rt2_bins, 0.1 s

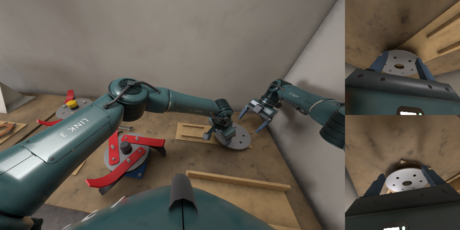R 567 -371 61, -16 30 -94, -87 -48 -1, 98. L 471 -205 62, 18 -30 -94, 88 48 1, 74. Base. Camera 112 5 528, 73 4 -69, 6 -100 0

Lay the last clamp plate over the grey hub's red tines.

0 127 130 127 128 128 128 27 128 130 127 128 128 128 83 128 128 128
